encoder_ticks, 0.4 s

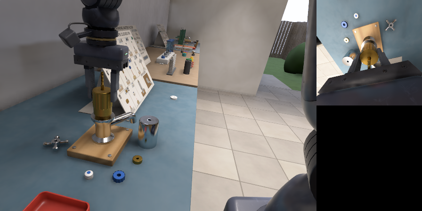R joints 35 31 78 0 71 -112, 444 -271 1008, 0 0 -100, 97 -23 0, 47. Torso joints 488. Camera 353 172 1194, -10 -90 -42, -99 6 11
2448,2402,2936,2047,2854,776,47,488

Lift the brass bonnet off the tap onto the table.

2448,2400,2931,2047,2862,231,38,488
